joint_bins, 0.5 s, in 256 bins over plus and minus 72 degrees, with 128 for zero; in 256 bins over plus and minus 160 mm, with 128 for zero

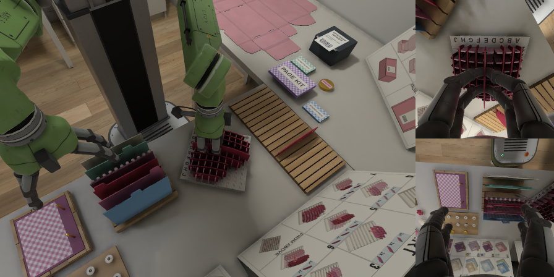R joints 19 -26 88 46 127 138 19, 453 -324 230, 0 0 -100, 0 100 0, 126, tips 18 -74 147, 18 74 147, -18 74 147, -18 -74 147. L joints -30 -1 62 24 25 -97 10, 506 -24 87, 10 4 -99, -63 77 -3, 0, tips 18 5 145, 18 -6 145, -18 -6 146, -18 6 145. Torso joints 835. Base. Camera 737 -251 654, -38 35 -86, 62 78 4

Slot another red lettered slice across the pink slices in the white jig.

128 128 128 128 128 128 128 255 128 128 128 128 128 128 128 128 128 128 128 128 128 129 124 127 126 132 127 0 128 128 128 128 128 128 128 128 128 128 128 128 128 128 128 128
